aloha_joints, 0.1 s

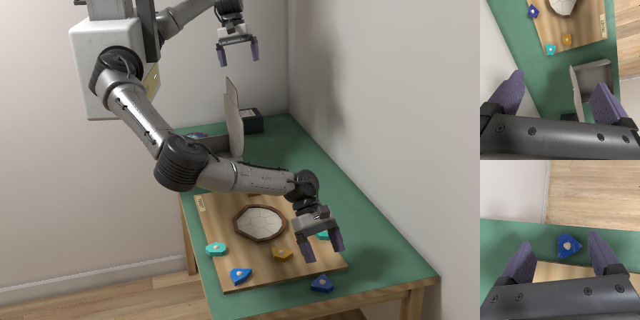R joints 62 55 -88 82 35 -72 -75, 575 -500 104, 30 -54 -78, -87 -49 0, 75. L joints 116 27 -93 125 -75 71 -5, 369 10 456, 13 -24 -96, -96 20 -18, 94. Torso joints 512. Base. Camera 437 -1509 877, -5 89 -45, 100 3 -5
[2.026, 0.477, -1.621, 2.185, -1.312, 1.246, -0.083, 1.00, 1.075, 0.965, -1.544, 1.432, 0.618, -1.254, -1.301, 0.80, 0.512, 0.000, 0.000, 0.000]

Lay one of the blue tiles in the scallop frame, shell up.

[2.026, 0.477, -1.621, 2.185, -1.312, 1.245, -0.083, 1.00, 1.041, 0.934, -1.535, 1.376, 0.613, -1.305, -1.199, 0.80, 0.512, 0.000, 0.000, 0.000]
